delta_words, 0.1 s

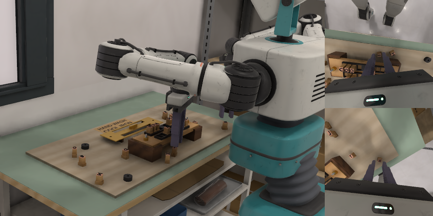R 286 543 1566, 0 100 0, 98 0 17, 27. L 90 553 1299, 0 100 0, -35 0 -94, 27. Base. Camera 615, 3 32 95, 100 -8 0

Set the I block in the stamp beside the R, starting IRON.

R right 1 down 11 away 2 cw 1 L left 1 down 1 near 1 tipaway 0 B500500500
